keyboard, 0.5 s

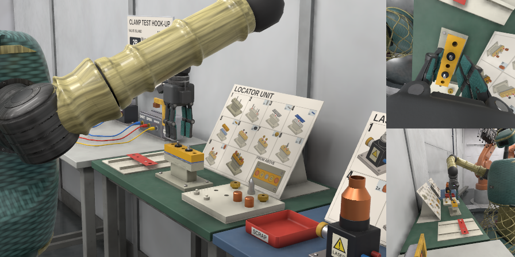R -42 369 1655, 0 100 0, 85 0 53, 41. Camera 520, 0 21 98, 100 0 0

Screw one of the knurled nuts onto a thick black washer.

> d70 f2 s63 z4
